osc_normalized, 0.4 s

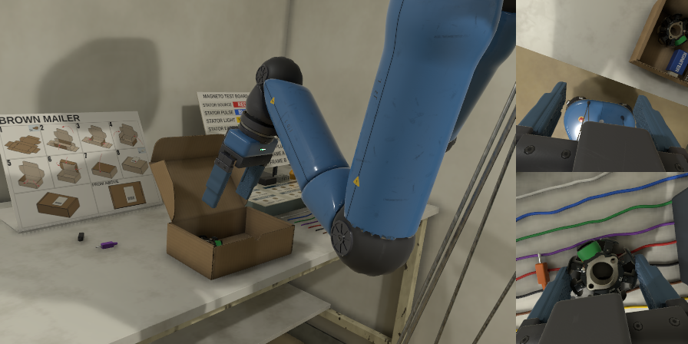R 450 -651 21, 33 -9 -94, -24 -97 0, 83. L 439 48 221, 34 4 -94, -1 -100 -5, 90. Base. Camera -35 731 467, 51 -83 -23, -84 -54 9

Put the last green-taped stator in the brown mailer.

[0.002, 0.008, 0.144, 0.000, 0.000, 0.000, -0.55, 0.000, 0.000, 0.000, 0.000, 0.000, 0.000, -0.91, 0.000, 0.000, 0.000]
